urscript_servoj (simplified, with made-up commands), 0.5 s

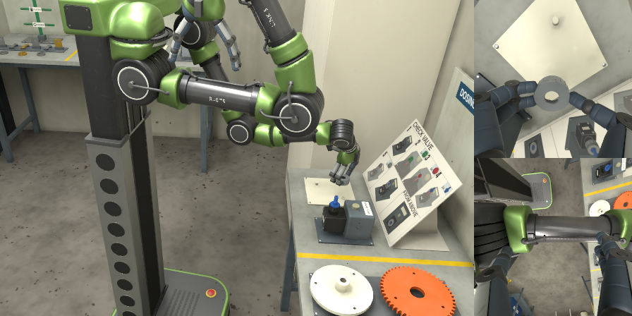R joints 6 81 132 4 108 -3, 237 -244 1490, 0 0 -100, 100 0 0, 126, tips 0 -74 146, 12 74 147, -12 74 147. L joints -9 23 83 -36 -87 -119, 635 197 927, 0 0 -100, 56 83 1, 40, tips 0 29 128, 12 -29 130, -12 -29 130. Torso joints 686. Base. Camera 481 -1117 1802, -15 83 -53, 98 20 3
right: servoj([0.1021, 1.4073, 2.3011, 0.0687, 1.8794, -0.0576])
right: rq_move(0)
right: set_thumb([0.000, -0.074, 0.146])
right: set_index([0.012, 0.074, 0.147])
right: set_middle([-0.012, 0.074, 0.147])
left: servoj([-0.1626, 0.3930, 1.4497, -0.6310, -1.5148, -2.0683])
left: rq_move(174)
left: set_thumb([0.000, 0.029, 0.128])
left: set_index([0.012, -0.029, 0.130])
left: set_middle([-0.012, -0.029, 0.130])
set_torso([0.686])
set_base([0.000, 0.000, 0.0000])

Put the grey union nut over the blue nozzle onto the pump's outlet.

right: set_thumb([0.000, -0.075, 0.146])
left: servoj([-0.3618, 0.4911, 1.5203, -0.7152, -1.8127, -1.9714])
left: rq_move(204)
left: set_thumb([0.000, 0.022, 0.126])
left: set_index([0.012, -0.023, 0.128])
left: set_middle([-0.012, -0.023, 0.129])
set_base([0.000, 0.000, 0.0001])
